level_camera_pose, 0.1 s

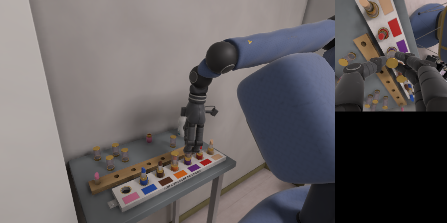R 90 375 600, -9 100 -2, 12 0 -99, 15, tips 0 -20 176, 15 17 177, -15 18 178. Base. Camera 469, 1 37 93, 100 -2 0
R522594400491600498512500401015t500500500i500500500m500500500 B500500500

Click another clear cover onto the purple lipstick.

R522595400491600498512499401001t500526488i500480492m500478491
